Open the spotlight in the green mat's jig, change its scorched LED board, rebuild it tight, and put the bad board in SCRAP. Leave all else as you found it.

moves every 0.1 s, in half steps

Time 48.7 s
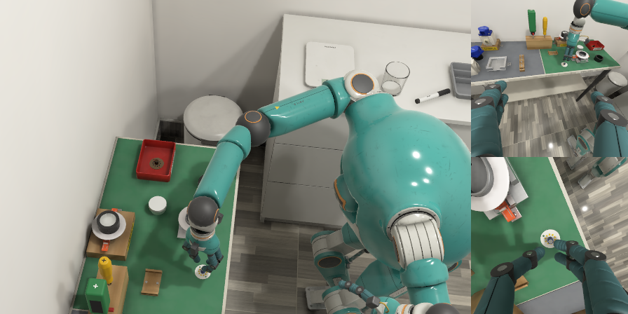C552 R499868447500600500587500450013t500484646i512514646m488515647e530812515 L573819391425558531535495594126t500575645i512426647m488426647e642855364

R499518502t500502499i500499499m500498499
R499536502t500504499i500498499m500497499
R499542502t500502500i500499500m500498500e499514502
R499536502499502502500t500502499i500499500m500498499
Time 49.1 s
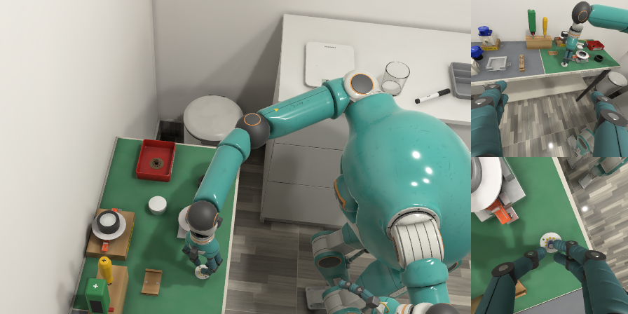C552 R499874448500600500587500450009t500487645i512513646m488513646e530815516 L573819391425558531535495594126t500575645i512426647m488426647e642855364

R499524502i500498500
R500516500t500499501i500500501m500500501
Rt500498501m500501501
hold
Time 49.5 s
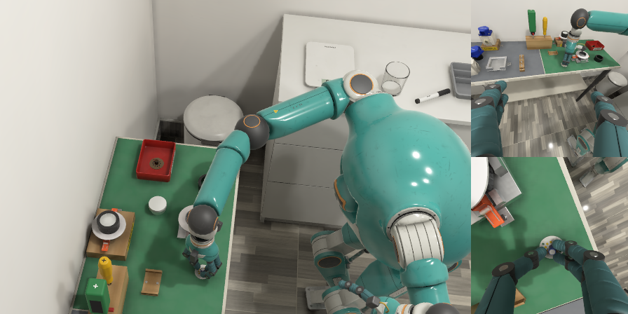C552 R499878448500600500586500449009t500486645i512513647m488513647e530816516 L573819391425558531535495594126t500575645i512426647m488426647e642855364

Rt500503500i500496500m500496500
Rt500504500i500494500m500495500
Rt500504500m500495500
Rt500504500i500494500m500495500
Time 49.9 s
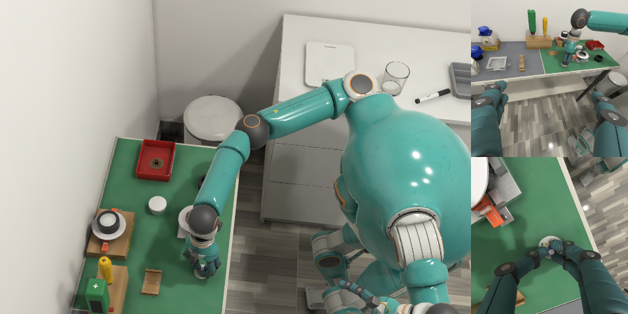C552 R499878448500600500586500449003t500489645i512509647m488509647e530816516 L573819391425558531535495594126t500575645i512426647m488426647e642855364

Rt500501499i500498499m500499499
Rt500503498i500497498m500498498
Ri500498498
Rt500504499m500497499
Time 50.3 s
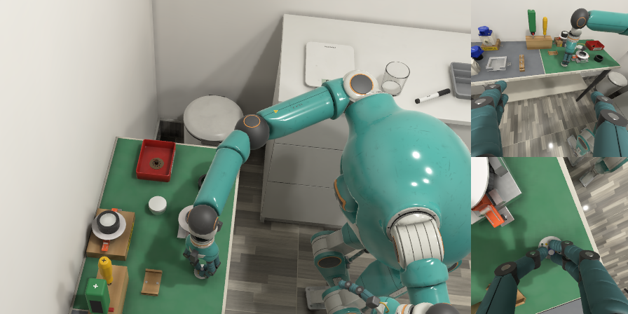C552 R499878448500600500586500449001t500490645i512508646m488509646e530816516 L573819391425558531535495594126t500575645i512426647m488426647e642855364

hold
Ri500497499
hold
hold
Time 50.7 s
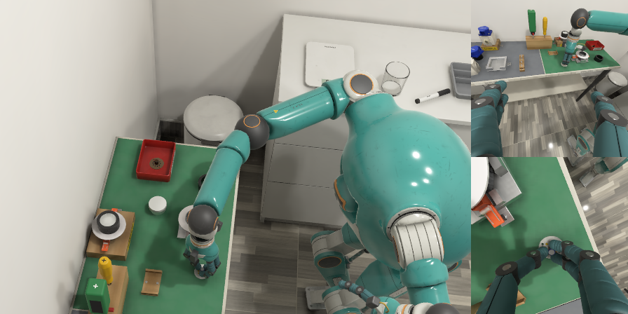C552 R499878448500600500586500449001t500490645i512508646m488509647e530816516 L573819391425558531535495594126t500575645i512426647m488426647e642855364

R500496500
R500490500
R500480500
R500474500
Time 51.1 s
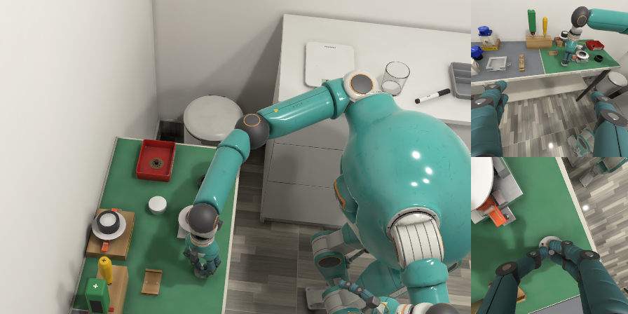C552 R499875448500600499586500449001t500490645i512507646m488509647e530815516 L573819391425558531535495594126t500575645i512426647m488426647e642855364

R500472500
R500474500
R500482500
hold
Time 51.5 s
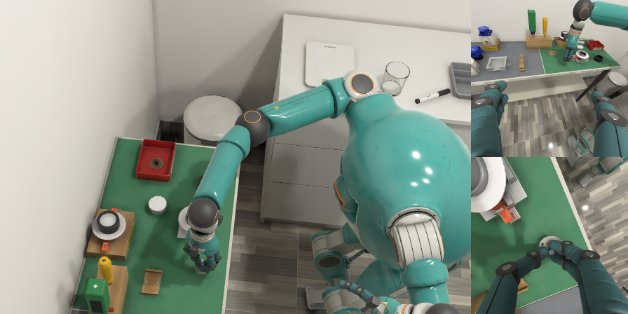C552 R499870448500600500586500449001t500490645i512507646m488509647e530813516 L573819391425558531535495594126t500575645i512426647m488426647e642855364

hold
hold
hold
R500476500501502498500
R500452504501506498500
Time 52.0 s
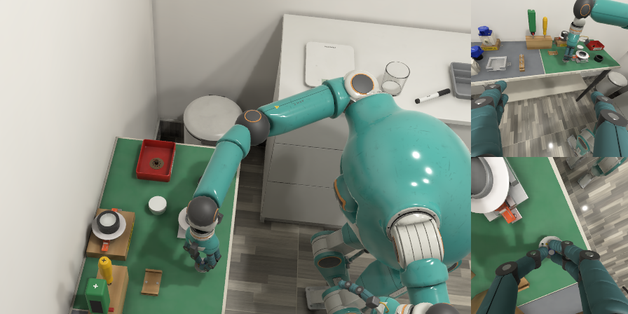C552 R499867448500600500586499448001t500490645i512507646m488509647e530812516 L573819391425558531535495594126t500575645i512426647m488426647e642855364

R496442529500520500500
R491450559502532501500
R485470583500542500500
R484490594500546500500e474496597
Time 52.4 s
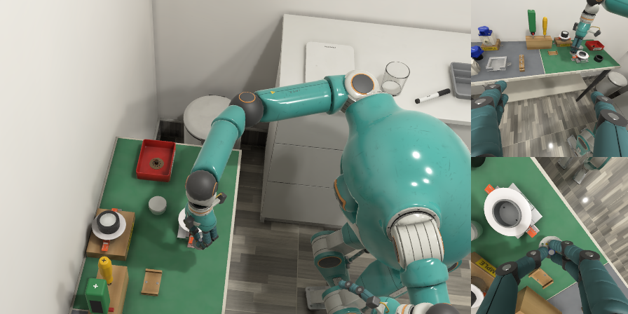C552 R497858462500600500569500428001t500490645i512507646m488509647e525808528 L573819391425558531535495594126t500575645i512426647m488426647e642855364

R483498600501546498500e481498601
R483500595501542498500e488500591
R486500581500532500500
R490500561500520500500
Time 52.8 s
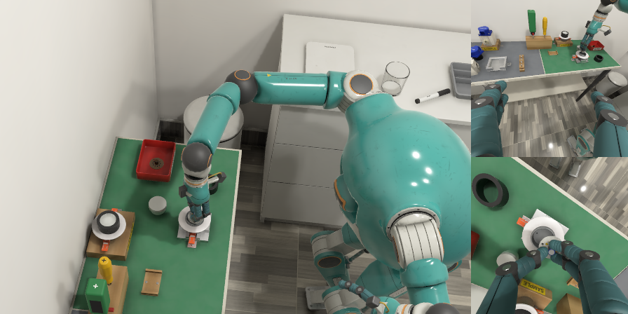C552 R494858481499600499547500412001t500490645i512507646m488509647e522807548 L573819391425558531535495594126t500575645i512426647m488426647e642855364

R495500531501510498500
R499500511
hold
hold
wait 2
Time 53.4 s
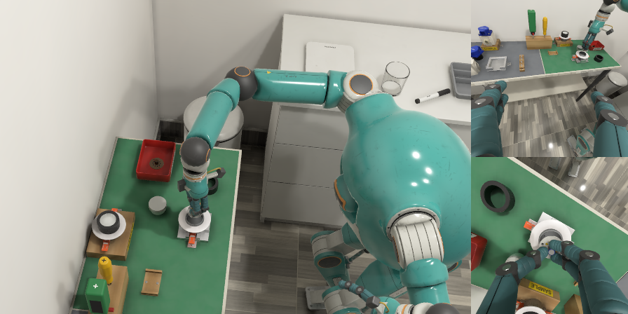C552 R494858483500600500545500411001t500490645i512507646m488509647e522808552 L573819391425558531535495594126t500575645i512426647m488426647e642855364

hold
R498518499
R498536499
R500542500500498500500
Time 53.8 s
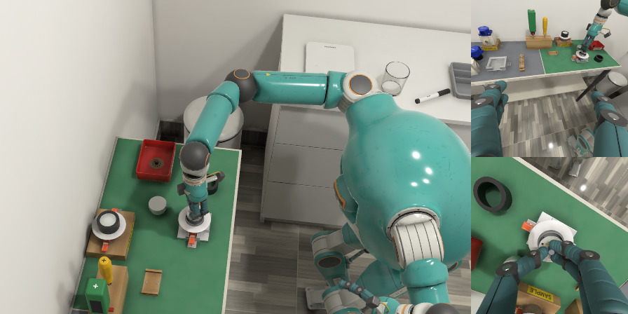C552 R493863483500600500545500411001t500490645i512507646m488509647e522810552 L573819391425558531535495594126t500575645i512426647m488426647e642855364

R500536500
R500528500
R500516500
R500510500
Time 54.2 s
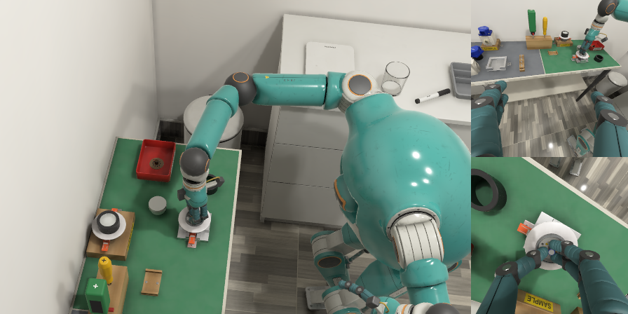C552 R493868483500600500546500411001t500490645i512507646m488509647e522813552 L573819391425558531535495594126t500575645i512426647m488426647e642855364

R500506500
hold
hold
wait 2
Rt500500499i500501500m500499500
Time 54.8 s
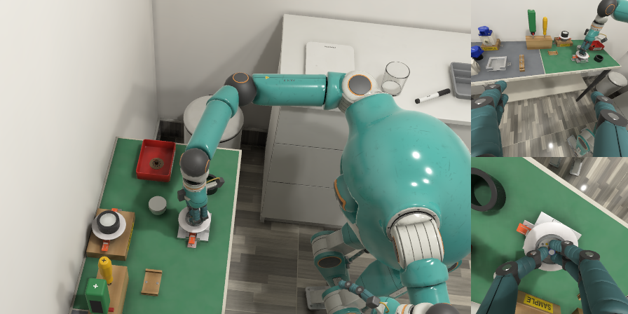C552 R493869483500600500546500411001t500490645i512508646m488509647e522814552 L573819391425558531535495594126t500575645i512426647m488426647e642855364

Rt500498500i500503500m500502500
Rt500497500i500504500m500503500
Rt500496501i500504500m500503500
Rm500504500
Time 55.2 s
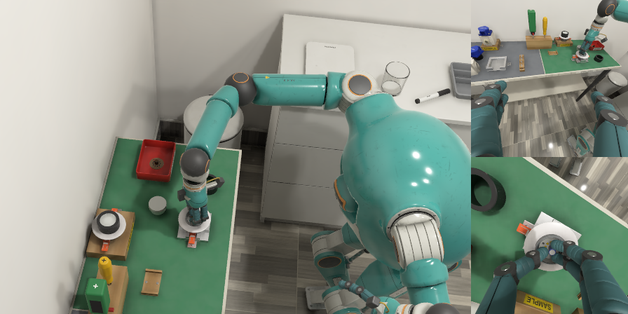C552 R493868483500600500546500411003t500490644i512510646m488510646e522814552 L573819391425558531535495594126t500575645i512426647m488426647e642855364

R500500500i500504501
R500496500t500495502
R500490500m500504501
R500482500t500495501i500503501
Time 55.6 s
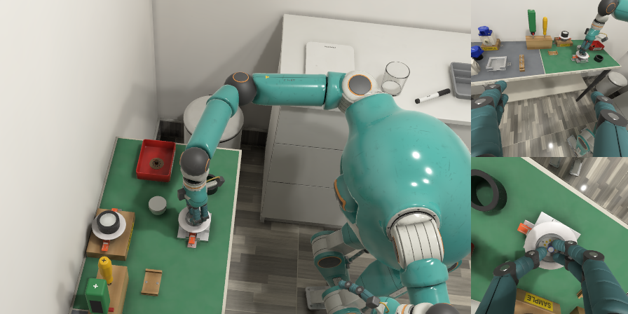C552 R493867483500600500546500411009t500487646i512513647m488513646e522813552 L573819391425558531535495594126t500575645i512426647m488426647e642855364

R500476500t500486501i500512501m500511501
R500470500t500482500i500517500m500516500
R500470500t500479499i500522499m500522500
R500472500t500484499i500517499m500518500
